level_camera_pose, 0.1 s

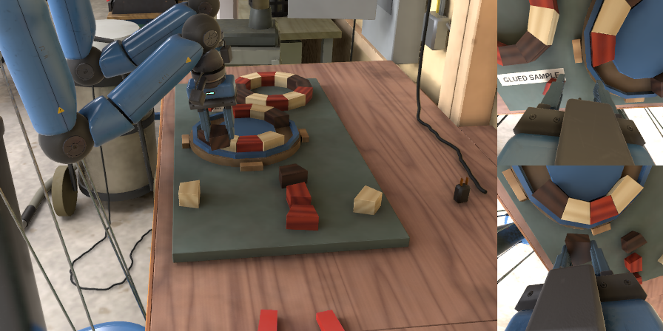R -65 540 1137, 12 99 9, 99 -12 -4, 38. L -80 554 1420, 13 99 4, -20 7 -98, 57. Base. Camera 657, 0 48 88, 100 1 0
R484635534512599509599488496038 L480638605513599504480507402057 B500500500

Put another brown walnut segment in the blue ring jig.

R480635546510599511599490501000 L475639614512599504466508406057
